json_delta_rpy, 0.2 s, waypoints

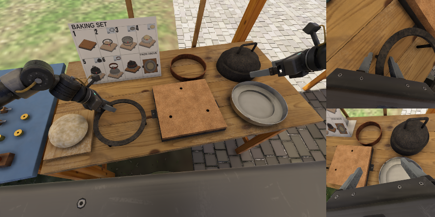R 491 -415 245, 58 27 -77, 42 -91 0, 110. L 494 219 50, 16 -45 -88, -79 -60 16, 44. Base. Camera 119 -5 606, 53 -4 -85, -7 -100 0

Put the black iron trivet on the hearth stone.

{"left": {"position": {"x": 0.7, "y": -2.9, "z": -6.8}, "rotation": {"roll": 0.0, "pitch": -0.2, "yaw": 0.1}}}
